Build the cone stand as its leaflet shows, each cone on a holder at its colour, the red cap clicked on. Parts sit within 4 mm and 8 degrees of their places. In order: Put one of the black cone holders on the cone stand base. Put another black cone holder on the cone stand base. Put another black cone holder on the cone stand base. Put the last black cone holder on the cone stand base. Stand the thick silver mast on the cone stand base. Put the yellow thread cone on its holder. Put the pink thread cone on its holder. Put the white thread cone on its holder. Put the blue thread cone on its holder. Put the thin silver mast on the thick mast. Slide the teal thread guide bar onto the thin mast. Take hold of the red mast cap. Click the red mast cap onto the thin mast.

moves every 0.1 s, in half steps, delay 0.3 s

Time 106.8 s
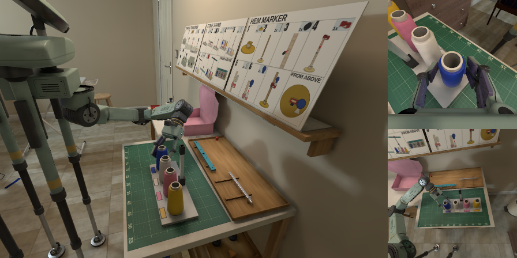C526 R470616424466565432411500545062e425609518

R558470542516492494500
R578474520528486489468
R593482491541478486500
R603492469547470483500
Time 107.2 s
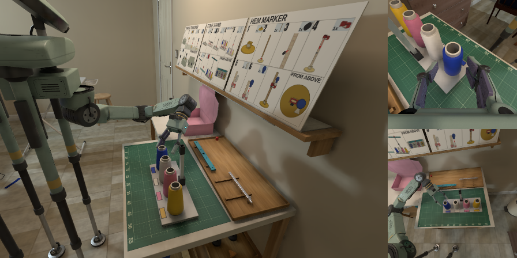C526 R476610434466566433410500545062e425604519

R601502449548466482500
R598508439547462483500
R594512432548462485500
R591516431546462486500
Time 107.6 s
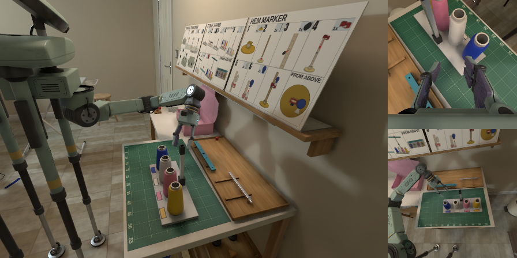C526 R494607434481584448405498531049e437586515

R594520434546462489500
R595524439547460491500
R592528441547462491500
R591530440547464491500
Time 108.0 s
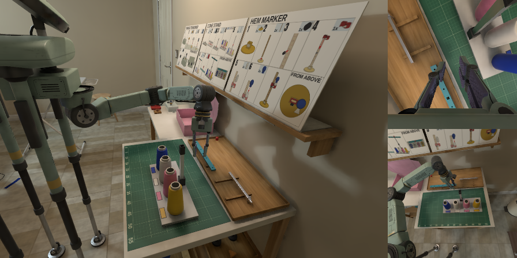C526 R514609421499597476400501505030e453569499

R578530440540470492500
R565528444530478492500
R543520458520486493500
R523512475512492495500
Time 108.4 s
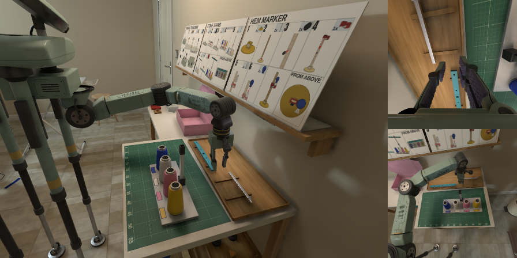C526 R533614409505599511402507480030e467560466

R512508487
R506504495502500496500
hold
hold
